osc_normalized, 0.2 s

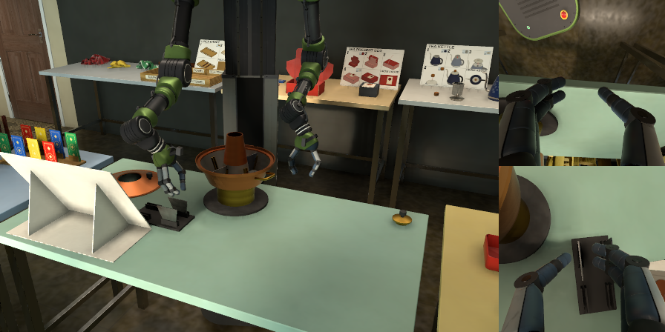R 553 -191 110, 23 39 -89, 93 -36 8, 30, tips 0 -24 146, 12 23 147, -12 23 147. L 282 229 62, 21 -7 -97, 34 94 0, 48, tips 0 33 146, 12 -32 146, -12 -32 147. Base. Camera 1799 144 736, -92 -7 -40, -8 100 -1

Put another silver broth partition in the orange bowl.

[-0.003, 0.001, -0.008, 0.000, 0.000, 0.000, 0.51, 0.000, 0.000, 0.000, 0.000, 0.000, 0.000, 0.000, 0.000, 0.000, -0.002, 0.001, 0.000, 0.000, 0.000, 0.000, 0.24, 0.000, 0.000, 0.000, 0.000, 0.000, 0.000, 0.000, 0.000, 0.000, 0.000, 0.000, 0.000]
